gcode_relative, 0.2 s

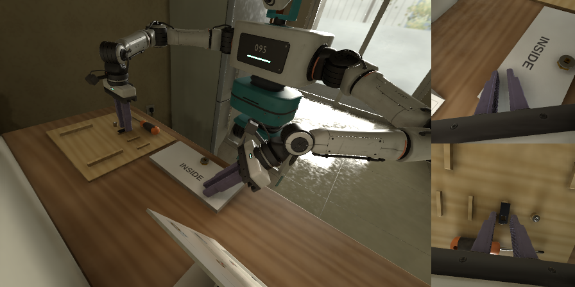R 546 -259 33, 0 0 -100, 12 -99 0, 28. L 502 172 34, 51 -48 -71, -69 -73 0, 16. Base. Camera 773 419 438, -61 -55 -57, -72 68 11

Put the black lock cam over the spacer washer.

T1 G91 G1 X0.4 Y-0.3 Z-3.5
